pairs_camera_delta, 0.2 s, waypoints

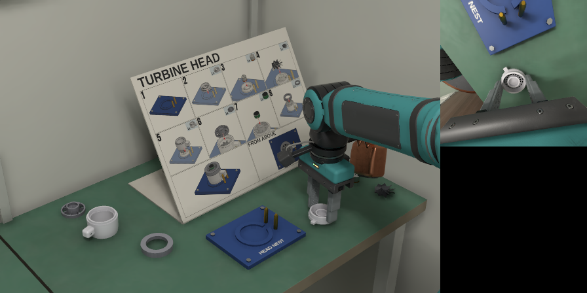R 201 122 1303, 1 87 50, -51 -42 75, 47. Camera 787, -1 -86 -50

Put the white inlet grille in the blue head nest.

position x=-5 y=-24 z=-16 rotation rx=-0.1 ry=-5.2 rz=-3.1 grip=-9
